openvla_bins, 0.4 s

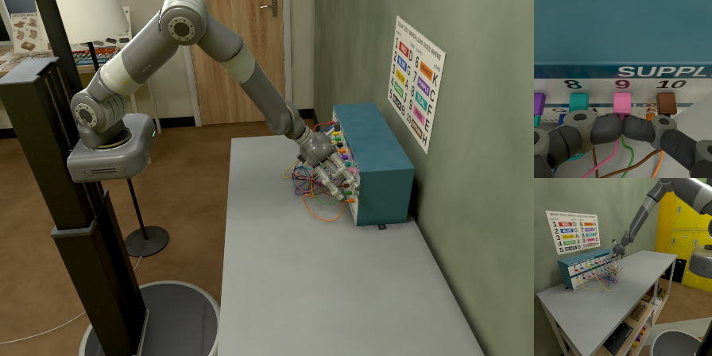R 245 -20 1336, 73 56 39, -1 58 -82, 0, tips 0 -12 158, 30 115 165, 0 9 160, -30 111 167. Base. Camera 893, -5 -83 -55

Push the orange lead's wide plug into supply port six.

120 128 129 128 128 128 5 128 124 129 128 132 125 128 135 129 128 137 121 128 128 128
